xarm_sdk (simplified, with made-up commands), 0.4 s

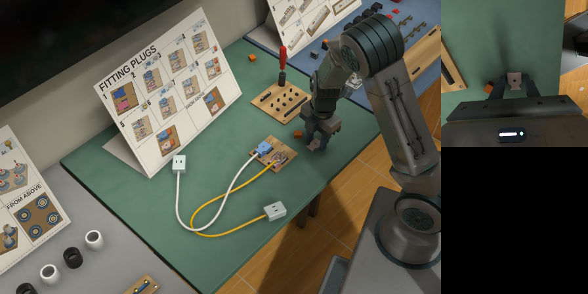R 371 -221 775, 0 0 -100, -92 40 0, 40. Base. Camera 147 788 1932, 30 -57 -76, -90 -44 -2
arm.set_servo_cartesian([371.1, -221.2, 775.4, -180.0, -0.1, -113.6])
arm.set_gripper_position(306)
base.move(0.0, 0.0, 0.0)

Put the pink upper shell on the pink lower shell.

arm.set_servo_cartesian([371.2, -220.5, 781.2, -180.0, -0.1, -113.6])
arm.set_gripper_position(0)
